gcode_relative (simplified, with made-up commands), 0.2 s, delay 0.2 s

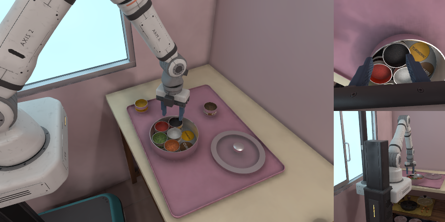R 550 65 80, -1 0 -100, 74 -68 0, 58. Base. Camera 340 -521 680, 22 70 -68, 95 -32 -2

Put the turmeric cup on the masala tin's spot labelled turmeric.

G91 G1 X-22.1 Y36.3 Z1.9 A-0.1 B-0.2 C-4.0 S71.9
